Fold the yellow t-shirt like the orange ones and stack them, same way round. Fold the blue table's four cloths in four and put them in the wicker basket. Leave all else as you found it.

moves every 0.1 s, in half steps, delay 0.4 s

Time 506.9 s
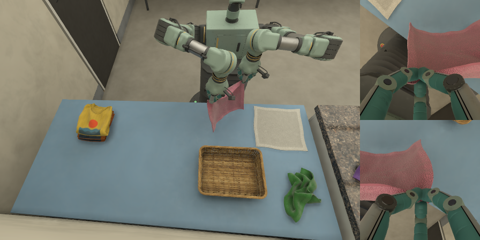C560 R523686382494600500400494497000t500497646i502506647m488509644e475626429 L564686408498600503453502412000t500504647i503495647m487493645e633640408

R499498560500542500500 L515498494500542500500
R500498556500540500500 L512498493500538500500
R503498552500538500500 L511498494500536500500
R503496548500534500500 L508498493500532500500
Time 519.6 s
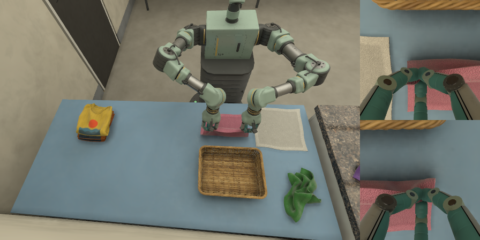C560 R519731367493598483419504559000t500497646i502506647m488509644e470650416 L568731362498598482409491459000t500504647i503495647m487494645e634667399

R504530562485500501500 L505532564485500501500
R504538562484500502500 L504538562484500502500
R504542561484500502500 L504542561485500501500
R505544558484500502500 L505542558485500501500
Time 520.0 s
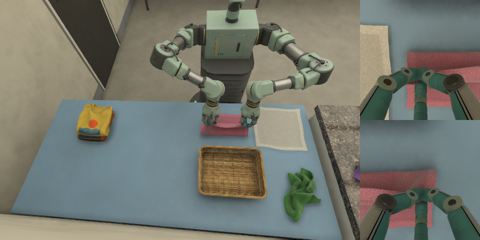C560 R520733376492597476419508558000t500497646i502506647m488509643e467648418 L569733371497597475409487460000t500504647i503495647m487494645e639667400

R506542555485500501500 L505542554487500500500
R504540552487500500500 L504540550487500500500
R504538545489500500500 L504538545487500500500
R504536539491500499500 L502536540490500502500
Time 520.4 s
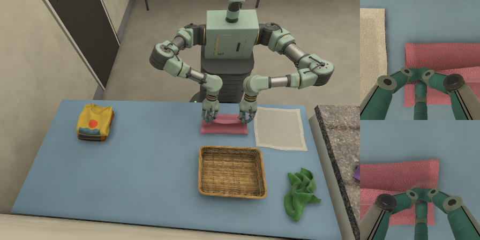C560 R521739385491594467419512557000t500497646i502506647m488509643e466649419 L570739380497594466409483461000t500504647i503495647m487494645e641670400

R502532533492500501500 L502532533492500501500
R502528527494500500500 L502528527494500500500
hold
L502508510
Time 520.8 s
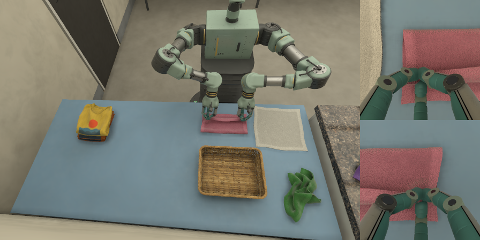C560 R521746392491591461419516556000t500497646i502506647m489509643e468653416 L571746387496591460409480463000t500504647i503495647m487494645e640674400

R500500504498500501500
hold
hold
R501498502
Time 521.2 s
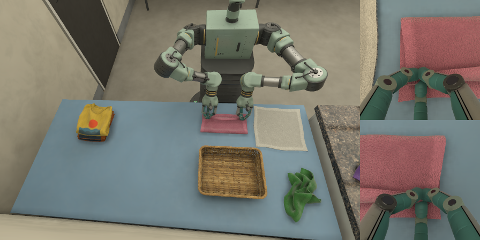C560 R522750396491590458419518555000t500497646i502506647m489509643e470657414 L571750391496590457410478463000t500504647i503495647m487494645e638677399

hold
hold
L500498500
hold
hold
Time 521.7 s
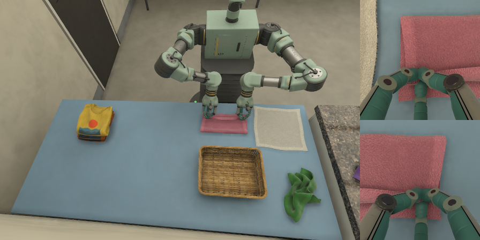C560 R522750396491590457419518555000t500497646i502506647m489509643e471657414 L571750391496590457410478463000t500504647i503495647m487494645e638678399

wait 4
Li465524461
Rt500523482i471479470m524484481 Lt500477482i472519471m530516477
Rt500501495i494492490m508493495 Lt500499494i494507490m512505493
Rt500480500i516505498m492502502 Lt500520500i516494498m494495500
Ri521509500m488506504 Lt500518500i520490500m490491502
Rt500478501i523512502m486509505 Lt500523501i522488501m488489503
Rt500489501i513507502m492505503 Lt500511501i513493502m492494502
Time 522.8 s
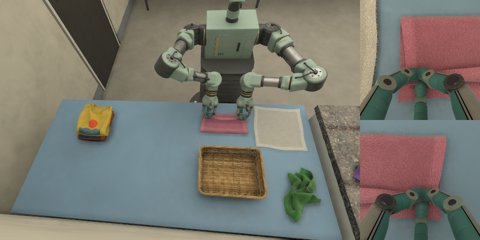C560 R522750396491590457419518555000t500496646i503505647m488509643e471657414 L571750391496590457410478463001t500504647i503495647m486494645e638678399

Rt500496500i504502500m498502500 Lt500504501i504498501m497498501
Rt500501500i499500500 Lm500501500
Lt500498500i498501500
L499496503498500501500
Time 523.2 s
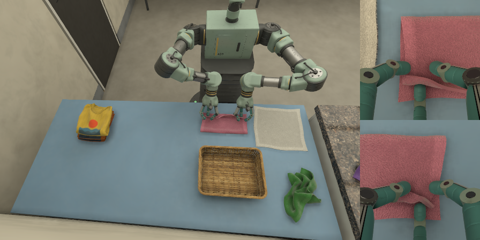C560 R522750396491590457419518555036t500474646i523513646m477513647e471657414 L571750391496590457410478463037t500526646i523487646m478487646e638678399

R499496503
L500494504
hold
R499494503 L502494506502500499500
R499494509504500499500 L502494510504500499500
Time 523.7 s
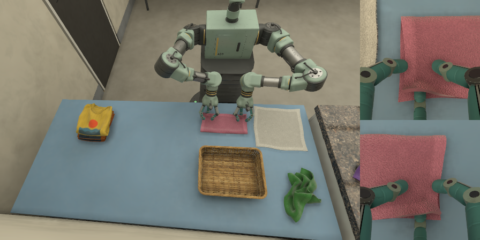C560 R522750396491590457419518555038t500473646i524514646m477514646e471657414 L571750391496590456410478463039t500527647i524486647m476486647e638678399

R499492515506500500500 L502492516508500499500
R501490521510500498500 L501490521510500498500
R500488523513500500500 L503488525513500500500
R502480523515500499500 L504478522515500499500
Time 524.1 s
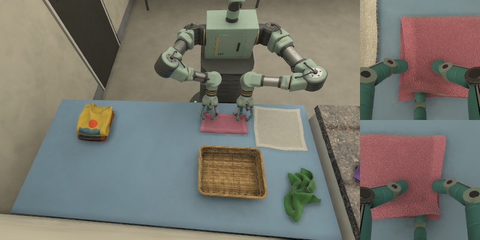C560 R522750396491590457419518555038t500473646i524514646m477514646e471657414 L571750391496590456410478464038t500527647i524486646m476486647e638677399

R501468521518500497500e485474516 L503468520517500500500
R501456515518500497500 L501456515519500499500
R500448511518500497500 L502448510518500497500
R501446502516500498500 L499446503516500498500
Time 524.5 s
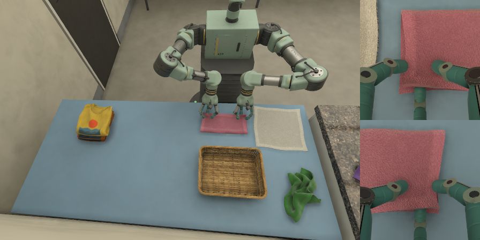C560 R522749399491592461419516556038t500473646i524514646m477514646e469656415 L572749394496592461409480462038t500527647i524486646m476487647e639677399

R500446496515500499500 L499444496512500498500
R500448487511500500500 L498448488511500500500
R498450484509500501500 L498450484508500499500
R497454482506500500500 L499456481508500499500
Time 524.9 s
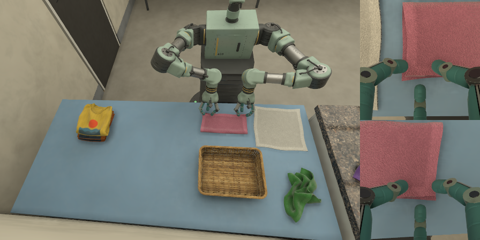C560 R522744401492595470419511557038t500473646i524514646m477514646e467651417 L572744397497595470409484461038t500527647i524486646m476487647e641673400

R498460484506500500500 L500460483506500500500
R498472488 L500470487
hold
hold
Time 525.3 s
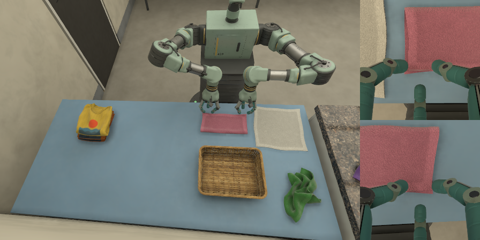C560 R522736400492597477419508558038t500473646i524514646m477514646e465646421 L572736395497597476409488460038t500527647i524486646m476487647e642668401

hold
hold
R506498493502494499500t500501500i498499500m502498500 L500498504500494500500t500498499i498501499m502501499
R513498482502488499500t500506498i492495497m508495497 L502498506501488502500t500494498i493504497m507504497
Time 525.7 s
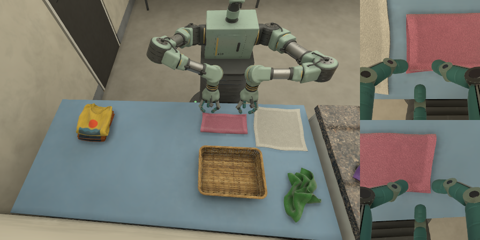C560 R521731398493598480419506558038t500473646i524514646m477514646e464643422 L572731393498598479409489460038t500527647i524486646m476487647e643665402

R520498473504480500500t500503499i496498499m504497499 L504498509503480503500t500498499i497502499m503502499
R523498466504476500500t500500501i501501501m499501501 L504500511503476503500t500495499i493504498m507504498
R526498460505472502500 L505500513504472505500t500503501i503498502m497498502
R529498457507470502500t500498501i503502501m496502501 L506500515504470505500
R532498454507466502500 L506498515504468505500
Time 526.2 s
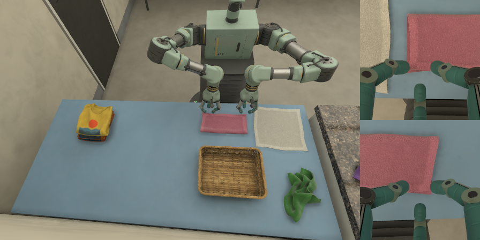C560 R522731396494598480417506555030t500476646i520511645m481511645e464643422 L572730393498598479411489456031t500524645i520488645m480488645e642665402

R536498452507464502500 L506500515504464505500
R537500452507460502500 L506500515504462505500
R539500451509458501500 L506500515503460507500
R541500450509456501500 L505500513505458507500
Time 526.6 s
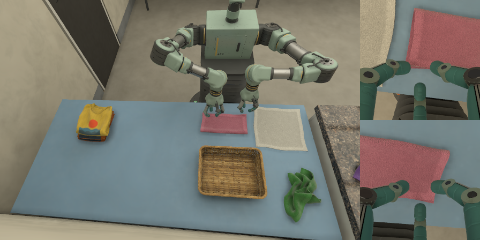C560 R526731389495598483409503542035t500474647i522513647m478513647e467644420 L573731395498598481419488443033t500525646i521488646m479488646e643667402

R543500454509454501500 L505502513505456507500
R545502460509452501500 L504502511505454507500
R547502465510452503500 L504502509505452507500
R548502474510454503500 L503502507505452507500
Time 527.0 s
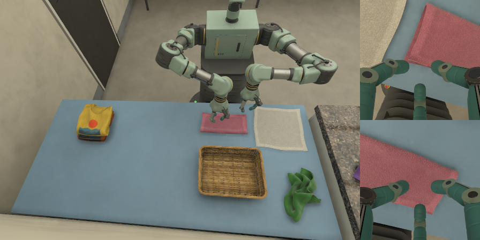C560 R532731383497599486403501525036t500474647i522513646m477513646e473646417 L574731397499598482431487429035t500526646i522487647m478487647e643668402

R550502479509458501500 L500502506505452507500
R550502485508464499500 L501502504505450507500
R551502489508468499500 L499504503503450507500
R550504492506472500500 L499504503502450506500
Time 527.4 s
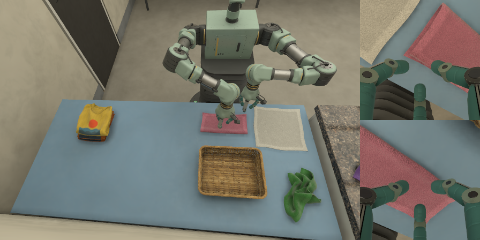C560 R540732375499600492400499496036t500474647i522513646m477513646e481649413 L574732399499599485454487412035t500526646i522487647m478487647e644671402

R548506492506474498500 L498506501502450506500
R547508493506476498500 L498508501502450506500
R547508493506476498500 L498508501502452506500
R545508494506476498500 L498508501502452506500
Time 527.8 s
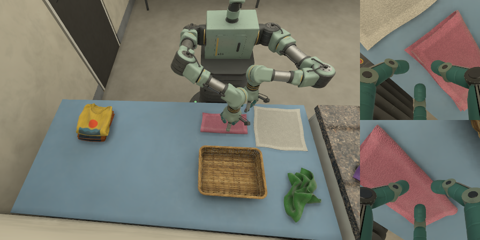C560 R548732372500600497403500476036t500474647i522513646m477513646e490652410 L575733399499599487480488403035t500526646i522487647m478487647e645675401

R543508495504476499500 L498510501502454506500
R542510497504476499500 L498510501504454505500
R540510498504478499500 L498510501501456504500
R538510499506480500500 L498510501501458504500
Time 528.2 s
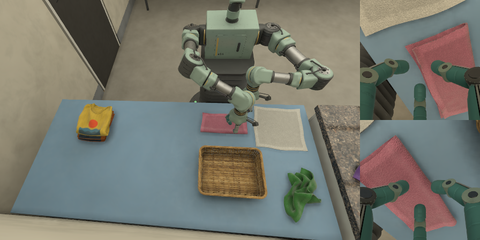C560 R556734370501600501407501463036t500474647i522513646m477513646e498655408 L575734399499599488507489401035t500526646i522487647m478487647e644678401

R534510500506480500500 L498510501501460504500
R532510501506482498500 L498510501501464504500
R528510500504482499500 L497508499501466504500
R526508501504484499500 L497508499501468504500
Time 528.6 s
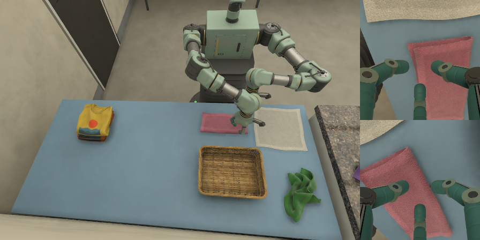C560 R563736369501600504413503451036t500474647i522513646m477513646e505658407 L575736398499599490532491406035t500526646i522487647m478487647e644682401

R522506502502486499500 L497506499503470503500
R520506503502488499500 L497506499501474504500
R516504503502490499500 L497504499501480502500
R510502505502492499500 L496502501501486502500
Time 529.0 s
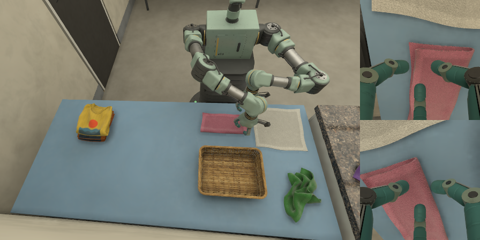C560 R568738369501600507418505443036t500474647i522513646m477513646e512661407 L575738398499600491551492414035t500526646i522487647m478487647e644685401

hold
hold
R499498503 L499498503
hold
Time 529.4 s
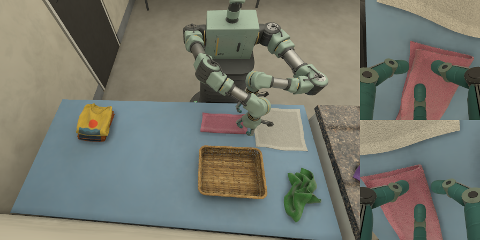C560 R571739369501600509422506438036t500474647i522513646m477513646e517664407 L574739398499600492562494422035t500526646i522487647m478487647e644688401

hold
hold
hold
hold
R495496504 L497496503
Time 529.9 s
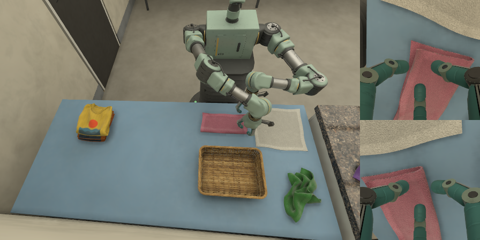C560 R572739369501600509423507436036t500474647i522513646m477513646e518664407 L574739398499600492564495423035t500526646i522487647m478487647e644689401

hold
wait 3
R497504503 L496504500
R495512504 L493512498499500498500
R493522503 L490522495
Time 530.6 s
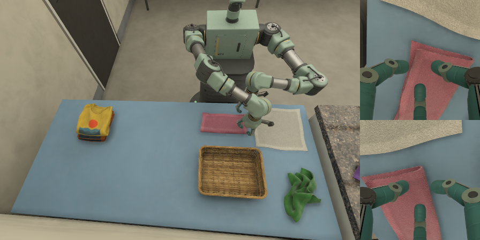C560 R572739369501600509423507436036t500474647i522513646m477513646e517664407 L574739398499600492564495423035t500526646i522487647m478487647e644689401

R491528504 L489528493497500499500
R491534504 L489532493
R493536505498500501500 L492536496
R495536504 L495538498
R498536505 L497536499
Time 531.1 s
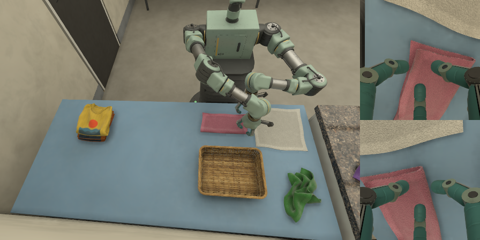C560 R571741369501600509423507436036t500474647i522513646m477513646e517665407 L574741397499600492564494423035t500526646i522487647m478487647e643689401

R498532505 L499532498
R500526504 L500526500
hold
hold
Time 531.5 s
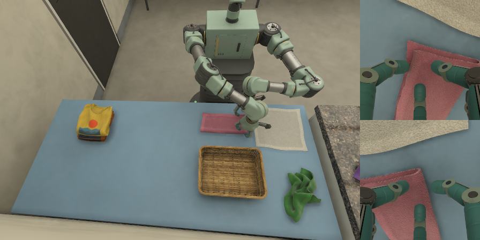C560 R570747369501600509423506436036t500474647i522513646m477513646e516668406 L572747396499600491564494423035t500526646i522487647m478487647e642693401

hold
hold
R497498503
R497500503 L498500501
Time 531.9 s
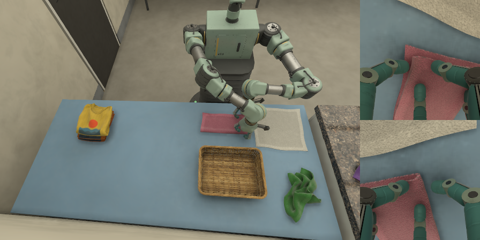C560 R571752369501600508423506436036t500474647i522513646m477513646e517672406 L573752396499600491564494423035t500526646i522487647m478487647e643696402

R497504503 L498504501
R499506503 L498506501
R499508503 L499508503
R499508503 L499508503
R497508503 L499508503m499500500
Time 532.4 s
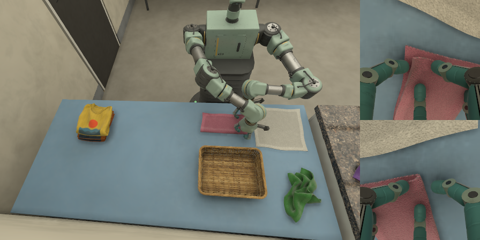C560 R571752369501600508423506436036t500474647i522513646m477513646e517672406 L572752396499600491564494423035t500526646i522487647m478487647e643697402

hold
Rm500500501
Rt500499500 Lt500500501
R499504503 Li501499501m499499501
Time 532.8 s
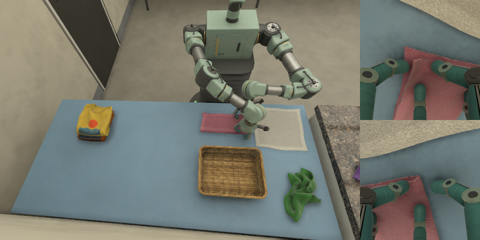C560 R571753370501600508423506436035t500474646i522513646m477513646e517673406 L572753396499600491564494423035t500526646i522487646m478487646e643697402

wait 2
Li501498501
Rm499501501 Lm498498501
Rt500504500i496497500m504498500 Lt500494500i497501501m503502501
hold
Rt500504500 L498504501t500494499i496502500m504502500
Rt500505500i496498500m504498500 Lt500493499i496502500m505503500
Rt500505500i496498500 L499504503t500493499i496502500m505503500
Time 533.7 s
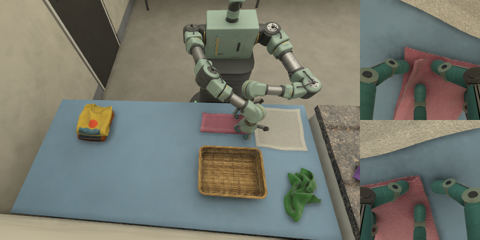C560 R570753369500600508423506437035t500474646i522513646m478513646e517673406 L572753396499600491564494423035t500526647i522488646m478488646e643698402

Rt500505500i496498500m503498501 Li496502500
Rt500501500i496498500m503498501 Lt500494499i496502500m505503500
Ri496498500m504498500 Lt500494500i496502500m505503500
Ri496498500m505498500 Lt500494500i496502500m505503500
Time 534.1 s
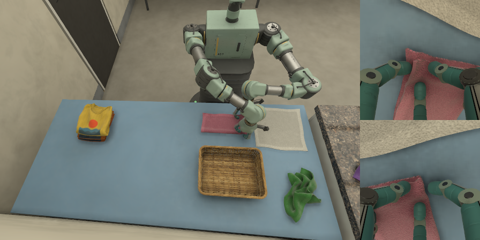C560 R571753370501600508423506436028t500477647i518510647m481511646e517673406 L572753395499600491564494423026t500521647i518490646m481489647e643698402

Ri495497500m505498500 Lt500494499i496503500m501500499
Ri495497500m502500500 Lt500499499i495503500
R498504501i495497500m500501500 Li495503500
Ri495497499 L501504504i495503500
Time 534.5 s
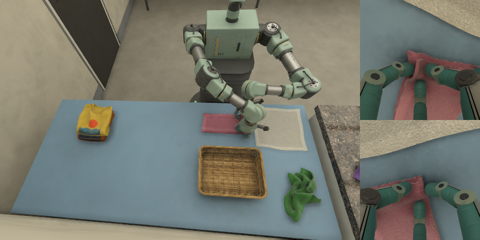C560 R571753370501600509423506436022t500478647i514508647m483509647e517673406 L572753395499600490564493423017t500515647i514492647m484492647e643698402

Ri494497499 Li495503499
Ri495497499 Li494504499m500499500
Ri495497499 Li494504499
Ri495497499 Li494504499
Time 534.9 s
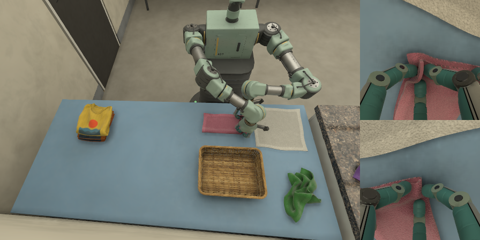C560 R570753370501600509423506436018t500478647i510505647m484508647e517673406 L572753395499600490564493423013t500514647i510494647m484492647e643698402

Rt500502499m501501500 Lt500493497i491506494m508503497
Rt500514494i484491489m516492492 Lt500481489i477514481m523512486
Rt500526487i472483474m529485480 Lt500470481i467520466m534518474
Rt500532480i466480462m536481469 L500504504t500468478i465521462m534518470
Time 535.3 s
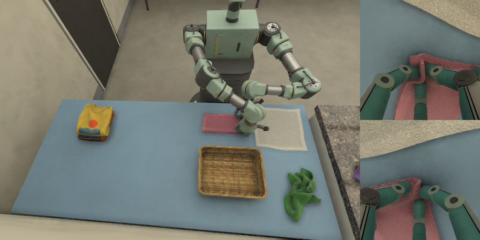C560 R571753370501600508423506436015t500478647i505503647m484508647e517673406 L572753395499600491564493423011t500515647i507496648m484492646e643698402

Ri469482465m531484472 Lt500469479
Rt500528482m530485474
R496502501 L498504505
hold
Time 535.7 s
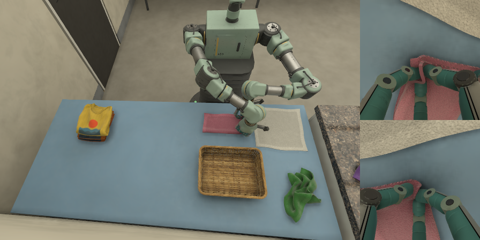C560 R571754370501600509423506436003t500483645i499500644m490504643e517673406 L572754395499600490564493423005t500513646i504497646m488494645e643698402

R496504501
hold
L500506504
hold
L500504504
hold
R496506501
L500506504
hold
R496504501
L500504504
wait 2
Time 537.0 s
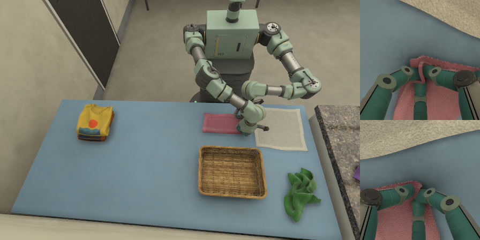C560 R571754370501600508423506436001t500484645i499500644m491503643e517673406 L572754395499600490564493423004t500512646i504497646m489494644e642698402

L500506504
hold
R497506503
L500504504
R496504501
R496504501
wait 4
R496494501500500500500 L497494503501500497500
R494482502 L497482503
R493468503501500497500 L495468504500500496500
R489454504 L493456505
R485446506500500496500 L487448505499500496500
R481442507502500495500 L482444504498500494500
R474440505501500491500 L476442505498500490500
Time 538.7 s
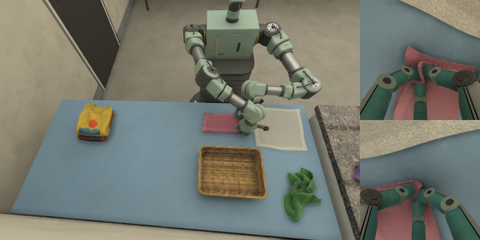C560 R571753370501600509423506436001t500484645i499500644m491503643e517673406 L572753395500600491564493423004t500512646i504497646m489494644e642697401

R468438506501500487500 L469438503499500485500
R455436506500502483500 L457438505500500483500
R445440506499502481500 L445440508499498481500
R436452507499502479500 L435452509499498479500
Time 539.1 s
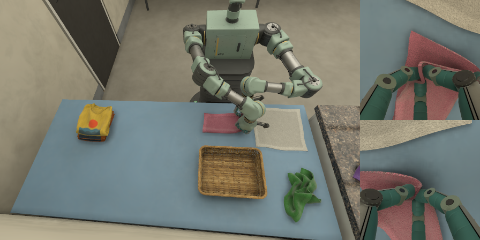C560 R569745370503599510423509436001t500484645i499500644m491502643e513668406 L571745395502599490564491423004t500512646i504497646m489494644e640692400

R430468507499500479500 L431468509496498478500
R426486508498500477500 L426488508498498477500
R423500510498502477500 L424500509498498477500m532518471
R424510509498502477500 L424510509499500479500
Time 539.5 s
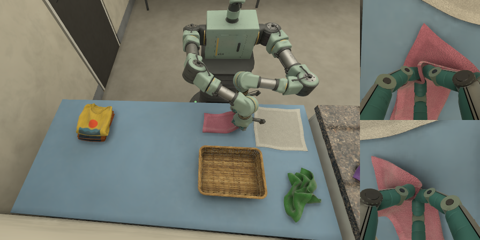C560 R562736371512599509424515437001t500484645i499500644m491502643e502662406 L564736396511599490563485424004t500512646i504497646m489494644e629682396

R426516508499502479500 L427514510497500480500
R434520508499502481500 L435520509497500482500
R443524508500500483500 L443524508498498484500
R452528508499500485500 L452528508499498485500
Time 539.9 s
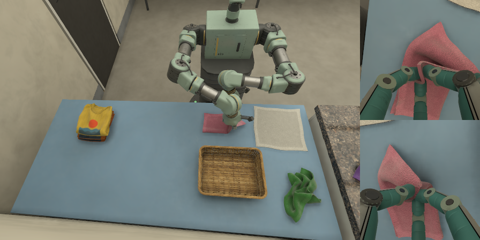C560 R551733372524597508426524437001t500484645i499500644m491502643e484662409 L553734397523597488561476425004t500512646i504497646m489494644e611675395

R459530505500500487500 L459530505500500487500
R465530504498502488500 L467530504498500490500
R474526504498502490500 L474526504499500492500
R484518504 L484518504498500494500
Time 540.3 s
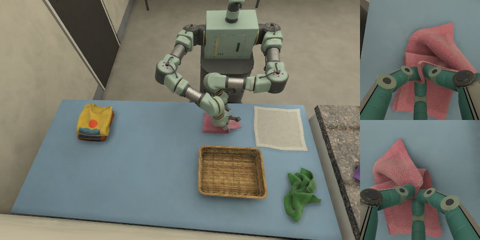C560 R541737373534594507429531437001t500484645i499500644m491502643e468667412 L543737398533593488559469425004t500512646i504497646m489495644e594674396

hold
hold
hold
L501498504
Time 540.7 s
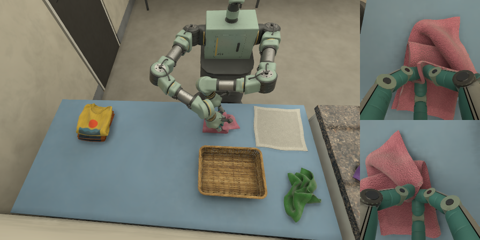C560 R535742373540591506430535437001t500484645i499500644m491502643e460672415 L537742398539591487557465425004t500512646i504497646m489495644e584676399

hold
hold
hold
R504498500 L503498503
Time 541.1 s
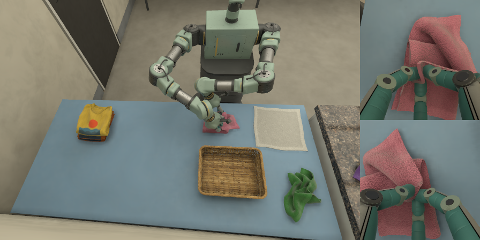C560 R535743373541591506431535437001t500484645i499500644m491502643e459674416 L537743398540591487556464425004t500512646i504497646m489495644e582677399

L505498502
hold
hold
hold
hold
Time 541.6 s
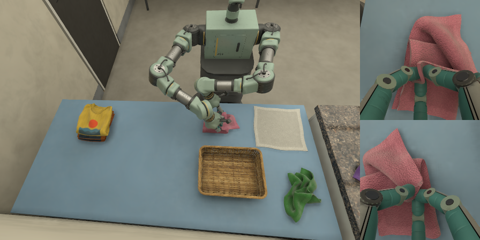C560 R534743373541591506431535437001t500484645i499500644m491502643e459674416 L536743398540591487556464425004t500512646i504497646m489495644e582677399

R497500503499500498500 L497500503
R491502504 L493504503499500498500
R482506504500500496500 L484508504499500496500
R476508505500500496500 L480510503
R471512507500500494500 L478512504498498494500
